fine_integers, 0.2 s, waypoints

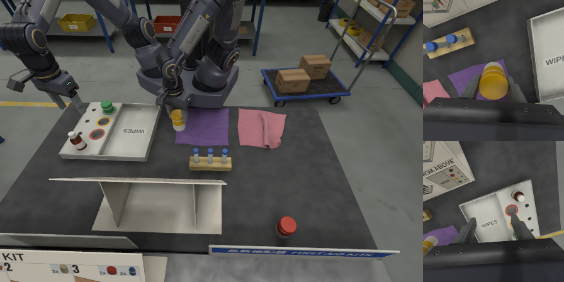R 531 -155 289, -1 0 -100, 9 -100 0, 69. L 344 125 182, 0 1 -100, -4 -100 -1, 50. Base. Camera 834 463 747, -59 -23 -77, -38 93 1
53150,-15461,28900,31354,1477,-95,6939,34417,12530,18150,-31347,606,-42,5037,0,0,0

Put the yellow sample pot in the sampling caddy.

53153,-15468,28901,31357,1472,-78,6939,34036,7054,17496,-31424,882,8,4646,-4,1,1
